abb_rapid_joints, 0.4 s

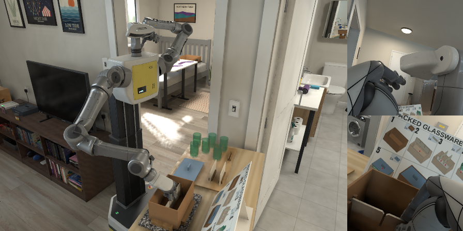R joints 18 58 -33 98 53 -36 25, 644 -381 91, 9 24 -97, 97 19 14, 0, tips 17 40 134, 18 56 136, 7 48 68, -11 47 60. L joints 54 120 74 139 -43 71 -53, 52 91 679, 36 -80 -48, -88 -11 -47, 104, tips 9 10 133, 25 -112 135, 6 -113 135, -11 -113 131. Torso joints 922. Camera 1196 -1059 904, -57 71 -41, 78 63 0
T_ROB_R: MoveAbsJ [17.7,57.7,-33.2,98.2,52.8,-36.1,24.9], vmax, fine, tool0;
T_ROB_R: g_MoveTo 0.0;
T_ROB_R: Set_thumb [16.8,40.0,134.1];
T_ROB_R: Set_index [17.9,56.0,135.7];
T_ROB_R: Set_middle [6.8,48.2,67.9];
T_ROB_R: Set_ring [-10.9,46.9,60.3];
T_ROB_L: MoveAbsJ [53.6,119.9,73.9,138.8,-43.4,71.2,-52.6], vmax, fine, tool0;
T_ROB_L: g_MoveTo 103.7;
T_ROB_L: Set_thumb [8.8,10.0,133.1];
T_ROB_L: Set_index [24.9,-112.4,134.9];
T_ROB_L: Set_middle [6.5,-112.6,135.3];
T_ROB_L: Set_ring [-11.4,-113.2,131.3];
Set_torso [921.8];

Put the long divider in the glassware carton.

T_ROB_R: MoveAbsJ [17.7,57.8,-33.2,98.3,52.7,-36.2,25.0], vmax, fine, tool0;
T_ROB_R: g_MoveTo 9.6;
T_ROB_R: Set_thumb [15.2,31.3,133.8];
T_ROB_R: Set_index [16.4,70.3,134.0];
T_ROB_R: Set_middle [6.8,46.7,75.0];
T_ROB_R: Set_ring [-10.9,44.3,66.4];
T_ROB_L: MoveAbsJ [53.7,119.9,73.9,138.8,-43.4,71.2,-52.6], vmax, fine, tool0;
T_ROB_L: Set_thumb [8.8,9.9,133.1];
T_ROB_L: Set_middle [6.5,-112.5,135.3];
